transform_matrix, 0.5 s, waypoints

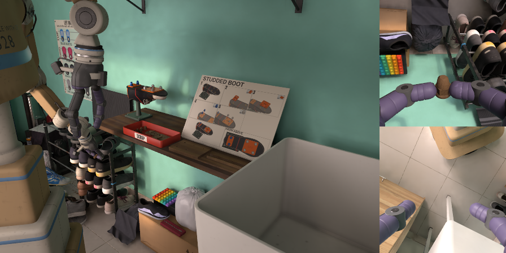R 303 -235 1031, -13 -1 -99, 43 90 -6, 60, tips 0 -39 146, 0 38 147. L 201 475 616, 19 46 -87, -76 63 16, 12, tips 0 14 130, 0 -14 131. Base. Camera 422 -898 1269, 16 92 -35, 98 -17 0
right matrix: -0.895 0.426 -0.131 0.303 0.430 0.903 -0.005 -0.235 0.116 -0.061 -0.991 1.031; gripper: 0.060; thumb: 0.000 -0.039 0.146; index: 0.000 0.038 0.147
left matrix: -0.621 -0.761 0.187 0.201 -0.632 0.627 0.456 0.475 -0.464 0.165 -0.870 0.616; gripper: 0.012; thumb: 0.000 0.014 0.130; index: 0.000 -0.014 0.131
base: 0.000 0.000 0.000

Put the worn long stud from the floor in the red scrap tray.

right matrix: -0.895 0.426 -0.130 0.302 0.431 0.903 -0.005 -0.235 0.115 -0.060 -0.992 1.033
left matrix: -0.650 -0.737 0.185 0.214 -0.641 0.663 0.386 0.457 -0.407 0.132 -0.904 0.717; gripper: 0.000; thumb: 0.000 0.011 0.128; index: 0.000 -0.010 0.129
